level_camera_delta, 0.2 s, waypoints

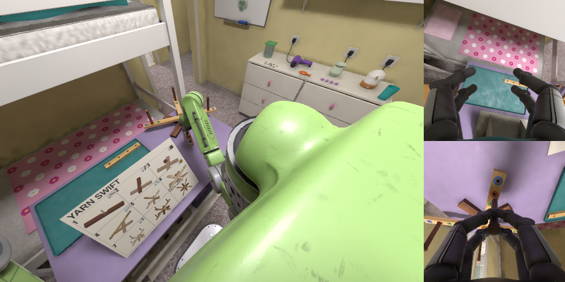R -138 578 555, -25 90 36, -81 1 -58, 0, tips 18 -6 147, 18 6 147, -18 5 146, -18 -8 146. L -652 264 218, -44 82 37, 46 -14 87, 65, tips 18 40 146, 18 -41 146, -18 -41 147, -18 41 146. Base. Head -50 52. Camera 745, 0 79 61, 100 0 0

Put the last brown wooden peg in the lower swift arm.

R497499504t500506497i500491496m500493497r500507497 L500500500500500500501t500500500i500500500m500500500r500500500 B500500500
